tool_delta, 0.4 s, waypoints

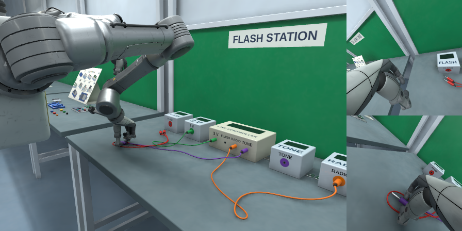R -212 373 952, -5 100 2, 44 0 90, 9, tips 17 33 122, 18 69 123, 7 47 80, -11 43 71. L -233 123 1091, 5 100 -2, -16 -1 -99, 9, tips 17 -33 122, 18 -69 124, 7 -47 80, -11 -43 71. Base. Camera 376, 0 25 97, 100 0 0

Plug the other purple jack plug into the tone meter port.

R499500503500500500493t501505500i501495501m500500500r500500499 L501500500500500500501t501500500i500500500m500500500r500500500 B500500500
